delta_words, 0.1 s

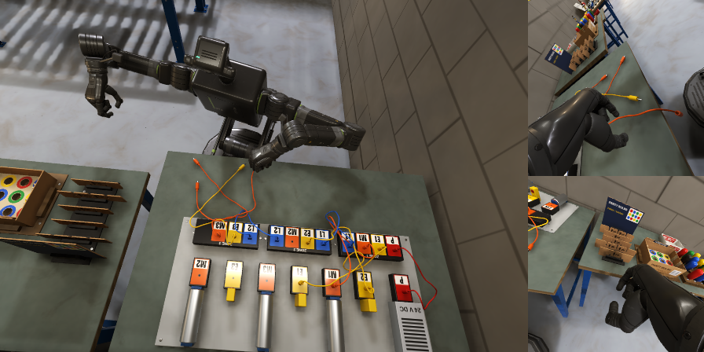R -495 757 655, 24 97 -9, -33 0 -94, 12, tips 18 27 106, 17 66 108, 7 43 74, -10 40 66, -21 39 59. L 48 849 500, 1 100 -7, 99 0 13, 23, tips 15 -17 124, 15 -66 125, 6 -43 74, -10 -40 66, -22 -39 59. Base. Camera 1742, 7 88 47, 100 -8 0

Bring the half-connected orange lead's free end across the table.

R right 0 open 1t500500500i500500500m500500500r500500500l500500499 L left 13 down 8 away 28 tipaway 3 cw 8 close 10t500490500i500503500m500500501r500500500l500500500 B500500500
